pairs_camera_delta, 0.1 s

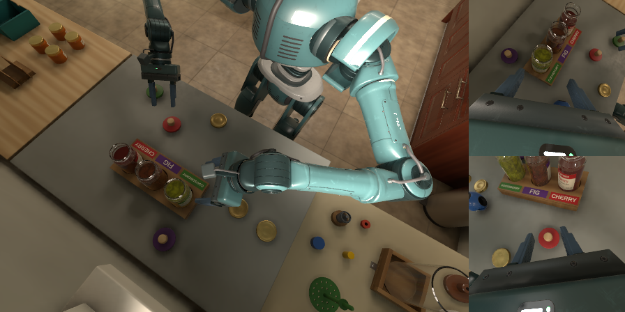R -238 -179 710, -6 91 42, -100 -6 -3, 52. L -71 66 527, -66 17 73, 20 -90 39, 86. Base. Camera 1571, 4 -39 -92

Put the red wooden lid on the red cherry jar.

R: position x=+3 y=-1 z=+4 rotation rx=+0.0 ry=+0.1 rz=-0.7 | L: position x=+4 y=-1 z=-2 rotation rx=+0.2 ry=+0.2 rz=+0.1
